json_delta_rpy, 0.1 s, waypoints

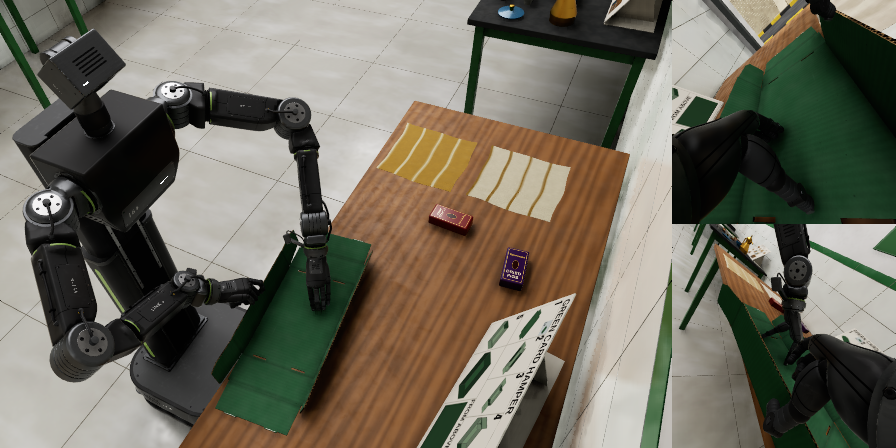R 384 -31 874, 22 22 -95, 67 68 31, 34, tips 13 7 93, 13 72 94, 6 36 62, -8 34 56, -18 33 51. L 505 89 814, 0 0 -100, -47 89 0, 81, tips 12 11 103, 18 -89 104, 4 -89 105, -11 -90 102, -24 -88 86. Base. Camera 1017 -612 2075, -34 56 -75, 89 45 -7

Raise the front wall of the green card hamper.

{"right": {"position": {"x": 0.7, "y": -19.4, "z": 13.8}, "rotation": {"roll": 0.2, "pitch": -0.2, "yaw": -0.7}, "grip": 0.42, "thumb": {"thumb_x": -0.2, "thumb_y": -0.2, "thumb_z": 0.0}, "index": {"index_x": 0.2, "index_y": -0.8, "index_z": 0.0}, "middle": {"middle_x": 0.0, "middle_y": 0.1, "middle_z": 0.0}, "ring": {"ring_x": 0.1, "ring_y": 0.1, "ring_z": -0.1}, "little": {"little_x": 0.1, "little_y": 0.0, "little_z": -0.5}}, "left": {"position": {"x": -0.2, "y": 1.1, "z": -3.7}, "rotation": {"roll": 0.9, "pitch": 0.7, "yaw": 0.2}, "thumb": {"thumb_x": 0.1, "thumb_y": -0.1, "thumb_z": 0.0}, "index": {"index_x": 0.1, "index_y": 0.3, "index_z": 0.1}, "middle": {"middle_x": -2.0, "middle_y": -1.5, "middle_z": 0.9}}}
